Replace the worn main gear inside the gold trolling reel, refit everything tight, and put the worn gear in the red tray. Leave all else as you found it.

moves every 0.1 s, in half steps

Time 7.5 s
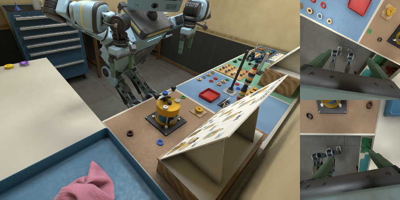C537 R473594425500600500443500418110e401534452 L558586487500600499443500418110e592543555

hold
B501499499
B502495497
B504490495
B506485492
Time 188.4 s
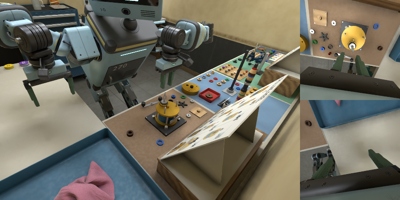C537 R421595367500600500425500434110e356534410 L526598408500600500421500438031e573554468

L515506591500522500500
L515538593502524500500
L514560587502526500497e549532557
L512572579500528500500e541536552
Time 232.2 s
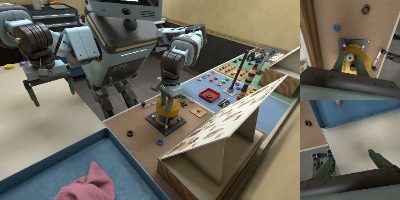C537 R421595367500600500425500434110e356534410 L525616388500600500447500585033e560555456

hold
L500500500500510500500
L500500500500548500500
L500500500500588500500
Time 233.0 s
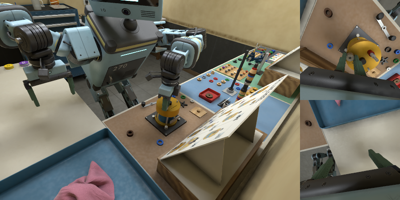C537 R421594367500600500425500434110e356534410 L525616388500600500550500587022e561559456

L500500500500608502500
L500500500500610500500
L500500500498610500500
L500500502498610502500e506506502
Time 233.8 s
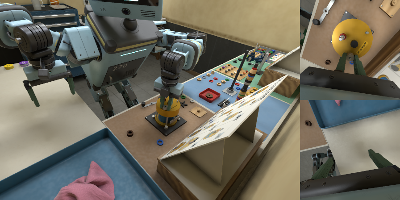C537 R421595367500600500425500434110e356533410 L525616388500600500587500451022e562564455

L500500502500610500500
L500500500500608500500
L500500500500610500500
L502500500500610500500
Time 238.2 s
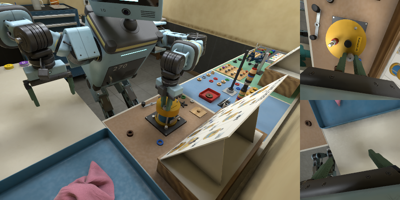C537 R421594367500600500425500434110e356534410 L525616388500600500554500416022e563565455

L500500500500600500500
L500500500500600500500e500502500
L500500500500602500500
L500500500500602502500
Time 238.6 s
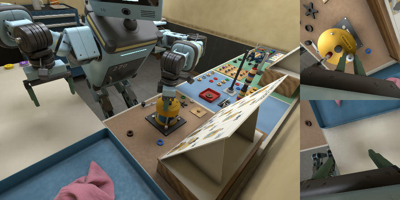C537 R421594367500600500425500434110e356534410 L525616388500600500480500402022e563566455

L500500500500602502500
L500500500500602500500
L500500500500602500500
L500500500500600500500
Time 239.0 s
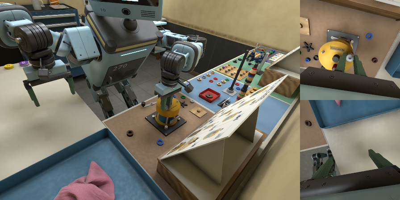C537 R421595367500600500425500434110e356534410 L525616388500600500417500444022e563568455

L500500500500592502500
L500500502500584502500
L500500502500580500500
L500500500498576500500
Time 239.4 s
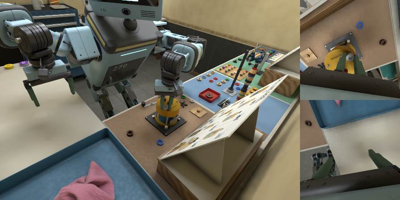C537 R421594367500600500425500434110e356534410 L525616388500600500400500503023e563569455

L500500500500548500500
L500500500500516500500
hold
hold
L500500500500500500513
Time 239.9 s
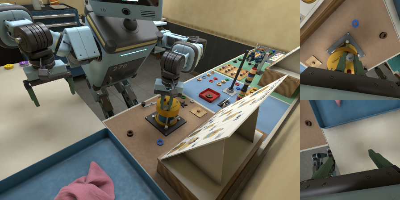C537 R421594367500600500425500434110e356534410 L525616388500600500401500516022e563569455

hold
hold
hold
L500492500
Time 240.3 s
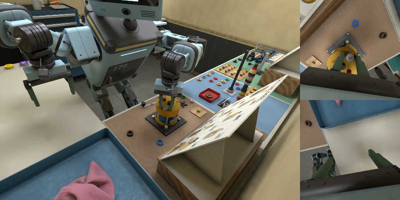C537 R421594367500600500425500434110e356534410 L525616388500600500401500516035e563569455

L500474500
L508464508500492500500
Re502500500 L523466525500476500500e525474523
L542478544500452500500
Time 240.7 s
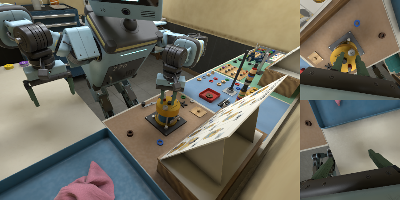C537 R421595367500600500425500434110e356534410 L527610390500600500400500508035e565565457

L559494561500428500500
L565508569500414500500
L563516569502406500500
L559522567502400500500
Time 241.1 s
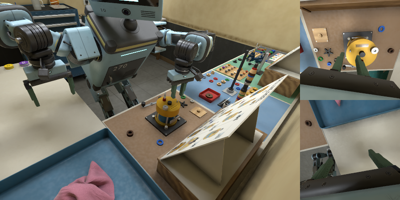C537 R421594367500600500425500434110e356534410 L541610404500600500414500448035e579565471

L555524563502398500500
L555524559500400500500e543506566
L553526555500400500500e539504568
L553530557502398500500e535510568
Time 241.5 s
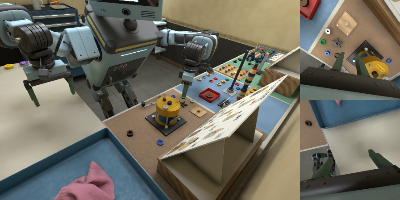C537 R421595367500600500425500434110e356534410 L553616418500600499475499403035e589567486

L551534557502400500500e531512568
L551540557500402500500e527512569
L553548559500402500500
L551556557500410500500
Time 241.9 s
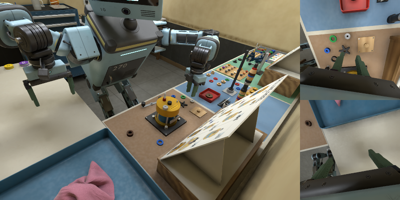C537 R421594367500600500425500434110e356533410 L565625431500600500548500412035e596570502

L544564548502420500500
L530560534502442500500
L517548517500466500500
L506530506500484500500
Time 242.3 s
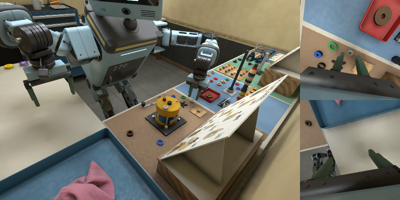C537 R421595367500600500425500434110e356533410 L572638439499600500582500443035e598577511

L500512502500494498500
hold
L500500498
hold
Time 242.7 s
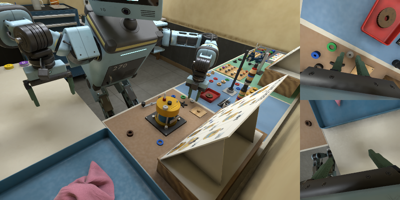C537 R421594367500600500425500434110e356533410 L572639439500600500583500445035e598578511

L500506500
L498514500
L498520498
L500520498500500502500
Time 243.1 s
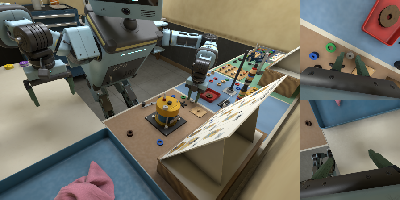C537 R421594367500600500425500434110e356533410 L572642439500600500583500445035e598579511

L500514500
hold
L500502500500500500478
hold
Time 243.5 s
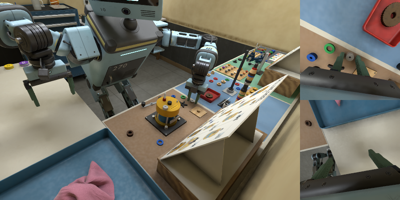C537 R421594367500600500425500434110e356533410 L572644438499600500583500445035e598580511

hold
hold
hold
hold
L498490500500496500500
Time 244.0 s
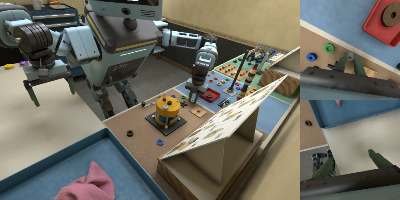C537 R421594367500600500425500434110e356533410 L572644438499600500583500445023e598580511

L496472496500488500500e500480496
L489454485500464500500
L473440471500434500500
L466440458502412500500
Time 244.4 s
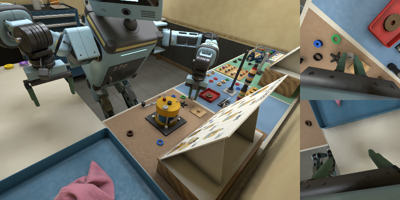C537 R421594367500600500425500434110e356533410 L569634435499600500596500471023e597575507

L462448454502400500500e485470443
L462454456500396498500e483466447
L464458456500396498500e481468449
L464464456500394500500
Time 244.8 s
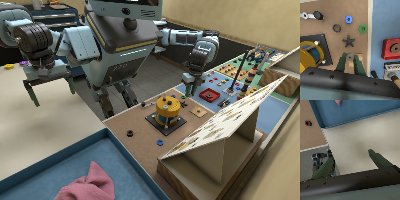C537 R421594367500600500425500434110e356533410 L560624425500600500589500546023e593568495

L464466458500394500500
L462466456500394500500
L460466454500392500500
L458468450500392500500e465466448
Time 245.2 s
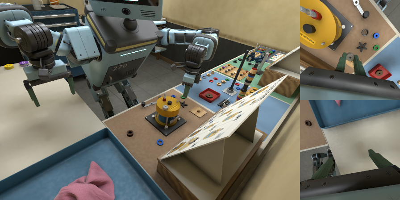C537 R421594367500600500425500434110e356533410 L552616415500600500527500596023e588563484

L455466446500396500500
L453472446500406500500
L456482450500424500500
L470496462500450500500
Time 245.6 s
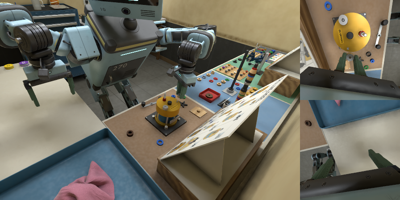C537 R421595367500600500425500434110e356533410 L542610403500600500459500591023e578557472

L485512481500476500500
L496516496
L500510500498498500500
hold
